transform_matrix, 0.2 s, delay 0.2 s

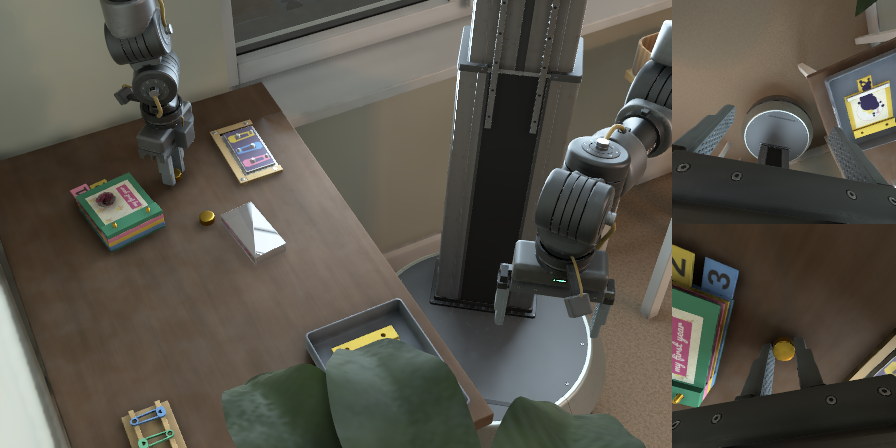R 167 -566 21, 0 0 -100, -99 16 0, 24. L 509 64 179, 0 0 -100, 0 -100 0, 110. Base. Camera 1330 -50 1181, -68 -13 -72, -19 98 -1
right matrix: -0.161 -0.987 -0.002 0.167 -0.987 0.161 -0.001 -0.566 0.001 0.002 -1.000 0.021; gripper: 0.024
left matrix: 1.000 0.000 -0.001 0.509 0.000 -1.000 0.000 0.064 -0.001 0.000 -1.000 0.179; gripper: 0.110
base: 0.000 0.000 0.000

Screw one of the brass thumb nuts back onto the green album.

right matrix: -0.142 -0.990 -0.002 0.195 -0.990 0.142 -0.002 -0.574 0.002 0.001 -1.000 0.077; gripper: 0.015
left matrix: 1.000 0.000 0.000 0.509 0.000 -1.000 0.000 0.064 0.000 0.000 -1.000 0.179
